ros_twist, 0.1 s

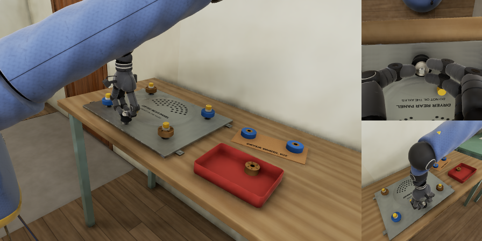R 577 30 39, 1 1 -100, -1 100 1, 16, tips 0 -22 158, 15 17 160, -15 16 160. Base. Camera 140 -768 466, 60 66 -45, 76 -65 6

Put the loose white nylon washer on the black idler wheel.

twist: {linear: {x: 0.000, y: 0.000, z: 0.031}, angular: {x: 0.00, y: 0.00, z: 0.00}}
gripper: {position: 0.021}
thumb: {thumb_x: 0.000, thumb_y: 0.000, thumb_z: 0.000}
index: {index_x: 0.000, index_y: 0.000, index_z: 0.000}
middle: {middle_x: 0.000, middle_y: 0.000, middle_z: 0.000}
cmd_vel: {linear: {x: 0.000, y: 0.000}, angular: {z: 0.00}}
